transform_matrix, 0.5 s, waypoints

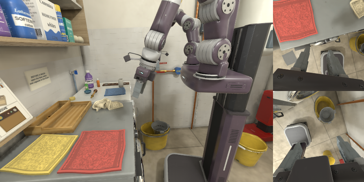R 319 -429 209, 0 0 -100, 0 -100 0, 94. L 369 303 223, 33 -6 -94, -18 -98 0, 45. Base. Camera 261 806 416, 21 -92 -34, -98 -21 -4
right matrix: 1.000 0.000 0.003 0.319 0.000 -1.000 -0.003 -0.429 0.003 0.003 -1.000 0.209; gripper: 0.094
left matrix: 0.926 -0.180 0.332 0.369 -0.168 -0.984 -0.064 0.303 0.338 0.003 -0.941 0.223; gripper: 0.045
base: 0.000 0.000 0.000

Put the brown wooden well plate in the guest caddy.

right matrix: 1.000 0.000 -0.001 0.324 0.000 -1.000 0.001 -0.434 -0.001 -0.001 -1.000 0.205
left matrix: 0.928 -0.180 0.327 0.375 -0.170 -0.984 -0.060 0.298 0.332 0.000 -0.943 0.223
base: 0.073 -0.050 -0.079
